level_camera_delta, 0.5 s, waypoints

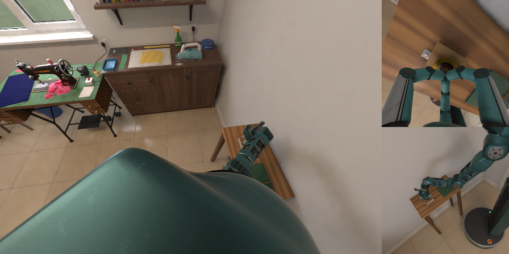R 389 784 369, 18 98 2, 17 -1 -99, 6, tips 0 -11 136, 10 6 137, -10 6 137. Base. Camera 847, 0 85 52, 100 0 0

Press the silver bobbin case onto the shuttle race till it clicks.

R503505501500500499494t500506496i491495494m509495494 B500500500
